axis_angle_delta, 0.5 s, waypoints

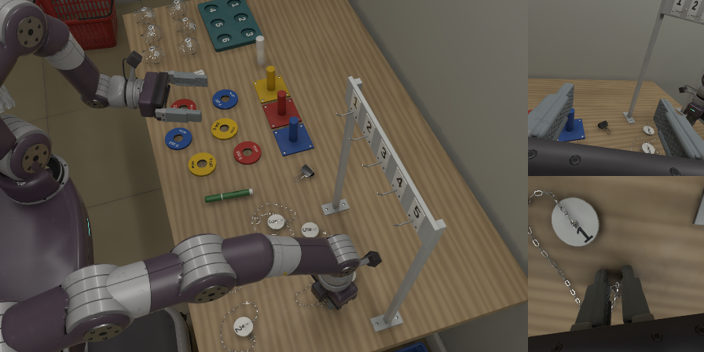R 619 -124 812, 1 0 -100, 36 -93 0, 17. L 423 289 1075, 96 -28 -7, -28 -96 1, 94. Camera 421 -480 1875, 10 55 -83, 98 -22 -3

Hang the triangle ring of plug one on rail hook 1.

right position: -0.2 1.4 11.2; rotation: -0.11 -0.20 0.97 27.5; gripper: 1.5
left position: 0.0 0.0 0.0; rotation: 0.49 -0.82 -0.30 0.1
